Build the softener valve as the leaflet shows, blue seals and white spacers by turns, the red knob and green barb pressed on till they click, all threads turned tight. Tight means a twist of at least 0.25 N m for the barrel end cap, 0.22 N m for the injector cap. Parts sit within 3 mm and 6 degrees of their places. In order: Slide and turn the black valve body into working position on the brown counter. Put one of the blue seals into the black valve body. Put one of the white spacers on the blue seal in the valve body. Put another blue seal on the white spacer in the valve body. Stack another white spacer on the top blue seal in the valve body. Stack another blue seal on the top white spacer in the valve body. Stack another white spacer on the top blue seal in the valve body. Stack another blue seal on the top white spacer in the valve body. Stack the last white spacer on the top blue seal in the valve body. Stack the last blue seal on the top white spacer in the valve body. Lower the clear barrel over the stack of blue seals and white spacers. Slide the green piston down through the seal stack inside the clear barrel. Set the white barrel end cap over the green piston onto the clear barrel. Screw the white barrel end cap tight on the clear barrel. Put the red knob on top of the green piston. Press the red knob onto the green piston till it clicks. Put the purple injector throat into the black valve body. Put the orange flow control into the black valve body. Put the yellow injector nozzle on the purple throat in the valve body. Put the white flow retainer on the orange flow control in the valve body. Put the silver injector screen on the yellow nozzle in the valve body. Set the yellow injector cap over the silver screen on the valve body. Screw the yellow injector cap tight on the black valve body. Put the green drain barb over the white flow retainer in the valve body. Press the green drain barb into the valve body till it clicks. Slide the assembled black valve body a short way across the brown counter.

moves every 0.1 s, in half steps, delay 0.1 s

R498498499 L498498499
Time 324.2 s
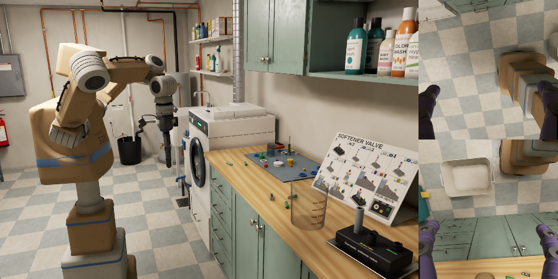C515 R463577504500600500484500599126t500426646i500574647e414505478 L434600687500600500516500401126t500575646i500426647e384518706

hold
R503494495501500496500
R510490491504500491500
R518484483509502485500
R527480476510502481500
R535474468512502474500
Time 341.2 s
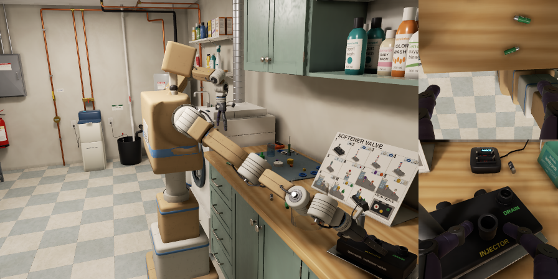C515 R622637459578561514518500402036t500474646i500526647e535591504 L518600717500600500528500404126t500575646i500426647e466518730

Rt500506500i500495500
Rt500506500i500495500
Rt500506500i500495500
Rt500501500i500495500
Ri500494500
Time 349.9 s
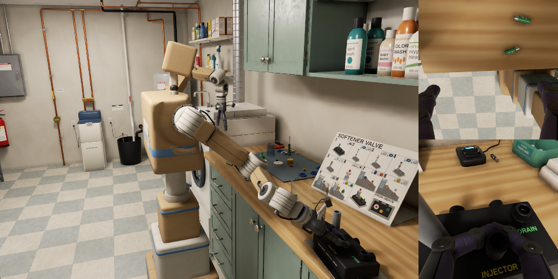C515 R602638466582556492490500401000t500501639i500507646e539600536 L518600717500600500528500404126t500575646i500426647e465518730

Rt500516489i500461472
R494494502t500504498i500489496
Rt500498500i500501500
R496494501t500497500i500503499
Rt500493501i500507499
R498494501t500480505i500518499
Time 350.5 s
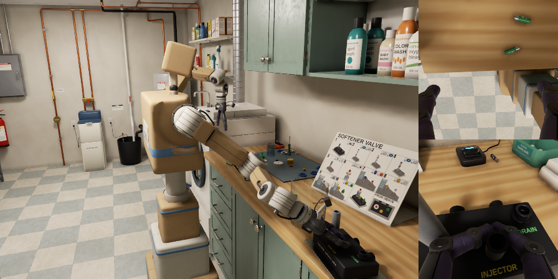C515 R602638466582556491489500401000t500499639i500511647e539600536 L518600717500600500528500404126t500575646i500426647e466518730

R500492500t500480506i500515500
R499488498t500483505i500510500
R498482499t500491502
R498474501t500494501
R499466502
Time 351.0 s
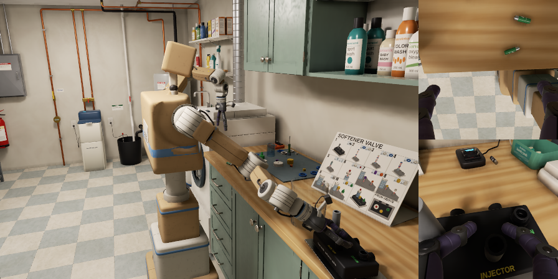C515 R602635466582556491489500401033t500476645i500526647e539600536 L518600717500600500528500404126t500575646i500426647e466518730

R501460502501500502500t500497501
R500446500500502508500t500497501
R500434500502502514500
R501424502502500516500
R501424502503500518500
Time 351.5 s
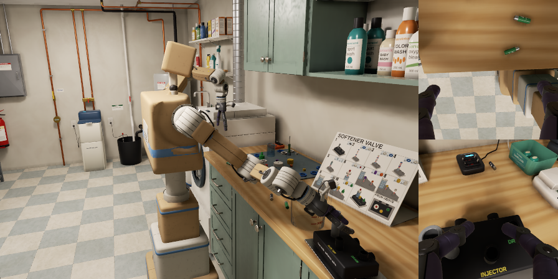C515 R602622466578562491488500401037t500473646i500526646e538602534 L518600717500600500528500404126t500575646i500426647e466518729

R498438501502500516500t500501500
R498458501503500510500
R498478501
hold
hold
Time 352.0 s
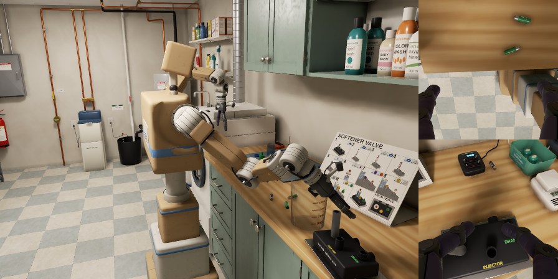C515 R602611466571570492488500401036t500473646i500526646e536602525 L518600717500600500528500404126t500575646i500426647e466518730

hold
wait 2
R498496499
hold
R498498499
hold
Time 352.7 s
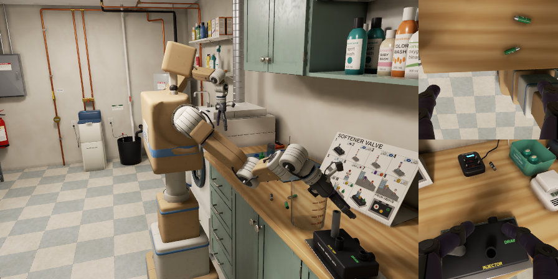C515 R602611466572569492488500401036t500473646i500526646e536602525 L518600717500600500528500404126t500575646i500426647e466518730

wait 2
Rt500493502i500507502
Rt500478504i500522504
Rt500465502i500538502
Rt500462498i500540498
Ri500529496
